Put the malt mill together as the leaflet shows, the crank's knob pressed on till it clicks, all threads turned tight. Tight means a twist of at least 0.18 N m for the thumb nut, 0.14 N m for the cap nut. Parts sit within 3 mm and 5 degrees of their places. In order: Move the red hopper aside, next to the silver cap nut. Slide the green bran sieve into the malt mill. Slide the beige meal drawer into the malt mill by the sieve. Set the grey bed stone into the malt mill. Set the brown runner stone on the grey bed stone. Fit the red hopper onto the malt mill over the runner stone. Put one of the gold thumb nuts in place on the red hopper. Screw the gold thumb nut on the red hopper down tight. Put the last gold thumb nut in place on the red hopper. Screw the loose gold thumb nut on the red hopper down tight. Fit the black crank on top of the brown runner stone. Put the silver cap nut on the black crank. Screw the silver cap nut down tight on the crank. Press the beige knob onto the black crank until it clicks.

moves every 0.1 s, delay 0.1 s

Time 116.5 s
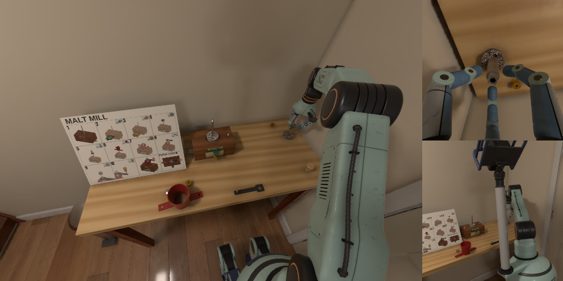C551 R610644391500600500413500549034t500475646i521512647m478512647e579554315

R500505500t500502499i496498498m504498498
Rt500507498i491495496m509495496
Rt500501500i497498499m503498499
Rt500504499i494496498m505497498
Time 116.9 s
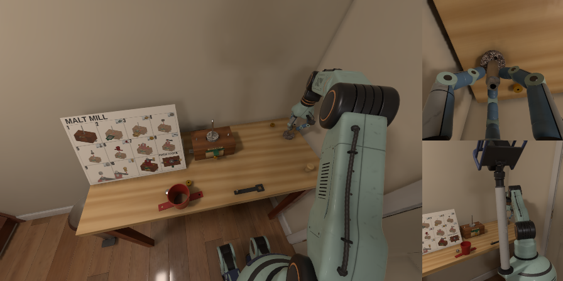C551 R610646391500600500413500549020t500481645i515509645m485509645e579554315

Rt500509496i487492493m513493493
Rt500517491i478487485m521488486
Ri478488485m522488486
hold
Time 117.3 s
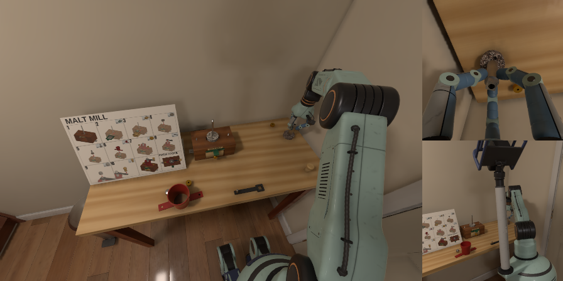C551 R610646391500600500413500549016t500483644i514507644m486508644e579554315

Ri479490486
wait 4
R500498500
hold
hold
hold
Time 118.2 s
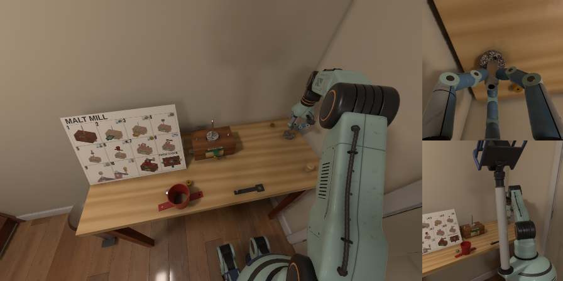C551 R610646391500600500413500549016t500483644i514507644m486507644e579554315

R498489499
R494478499
R481469496500497500500
R466463493500495500500
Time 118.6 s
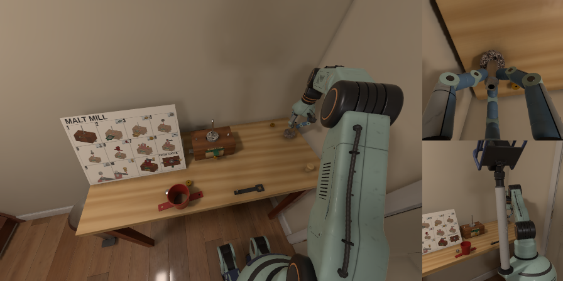C551 R608640391500600500413500549016t500483644i514507644m486507644e577549312

R455462491500494500500
R451464490500493500500i478491486m521488486
R451468490499492500500
R449469490499492501500
